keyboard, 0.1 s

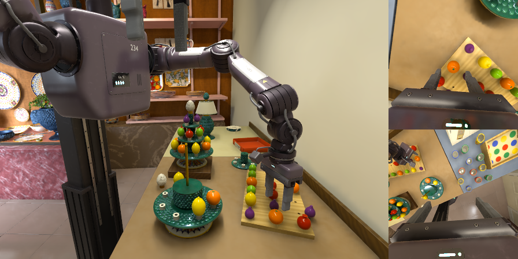R -47 -62 313, 0 100 0, -40 0 -92, 110. L 231 336 490, 0 100 0, -30 0 95, 59. Base. Camera 1290, -1 25 97, 100 2 0

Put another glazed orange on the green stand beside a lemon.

L> f9 w1
